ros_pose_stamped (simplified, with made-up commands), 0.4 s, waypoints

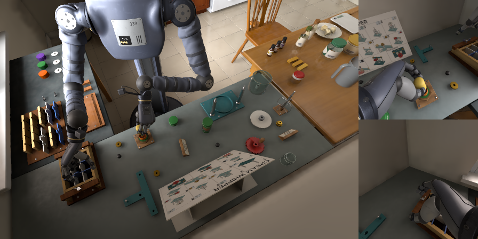R 628 -213 921, 48 32 -81, 63 -77 7, 60, tips 15 9 124, 23 84 126, 6 84 125, -10 41 66, -21 39 60. L 415 -11 875, 14 -40 -91, -94 -34 0, 24, tips 15 -25 124, 23 -63 125, 6 -65 125, -10 -43 56, -22 -42 51. Base. Camera 835 191 1655, -50 -1 -86, 5 100 -4
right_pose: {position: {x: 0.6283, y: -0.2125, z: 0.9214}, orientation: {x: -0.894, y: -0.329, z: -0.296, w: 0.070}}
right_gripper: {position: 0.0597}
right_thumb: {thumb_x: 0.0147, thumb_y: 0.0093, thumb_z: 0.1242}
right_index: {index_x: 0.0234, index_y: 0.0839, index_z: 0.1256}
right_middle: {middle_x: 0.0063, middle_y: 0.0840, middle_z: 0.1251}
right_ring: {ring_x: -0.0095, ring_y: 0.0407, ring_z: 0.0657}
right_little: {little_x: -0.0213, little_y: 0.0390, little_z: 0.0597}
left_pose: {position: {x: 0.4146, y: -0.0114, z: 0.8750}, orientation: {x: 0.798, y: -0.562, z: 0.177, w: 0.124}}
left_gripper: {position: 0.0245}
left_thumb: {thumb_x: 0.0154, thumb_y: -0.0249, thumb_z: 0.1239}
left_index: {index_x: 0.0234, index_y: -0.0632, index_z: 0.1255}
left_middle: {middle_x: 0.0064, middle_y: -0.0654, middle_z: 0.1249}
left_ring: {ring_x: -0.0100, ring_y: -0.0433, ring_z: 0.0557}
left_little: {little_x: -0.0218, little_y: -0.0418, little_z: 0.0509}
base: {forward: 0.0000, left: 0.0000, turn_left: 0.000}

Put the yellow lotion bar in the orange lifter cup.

right_pose: {position: {x: 0.6282, y: -0.2122, z: 0.9216}, orientation: {x: -0.894, y: -0.330, z: -0.296, w: 0.070}}
right_gripper: {position: 0.0600}
right_thumb: {thumb_x: 0.0148, thumb_y: 0.0090, thumb_z: 0.1242}
right_index: {index_x: 0.0233, index_y: 0.0839, index_z: 0.1257}
right_middle: {middle_x: 0.0063, middle_y: 0.0841, middle_z: 0.1252}
right_ring: {ring_x: -0.0096, ring_y: 0.0407, ring_z: 0.0651}
right_little: {little_x: -0.0211, little_y: 0.0391, little_z: 0.0592}
left_pose: {position: {x: 0.4174, y: -0.0127, z: 0.8676}, orientation: {x: 0.801, y: -0.566, z: 0.162, w: 0.106}}
left_gripper: {position: 0.0095}
left_thumb: {thumb_x: 0.0162, thumb_y: -0.0396, thumb_z: 0.1200}
left_index: {index_x: 0.0229, index_y: -0.0562, index_z: 0.1234}
left_middle: {middle_x: 0.0068, middle_y: -0.0583, middle_z: 0.1222}
left_ring: {ring_x: -0.0102, ring_y: -0.0436, ring_z: 0.0555}
left_little: {little_x: -0.0214, little_y: -0.0417, little_z: 0.0509}
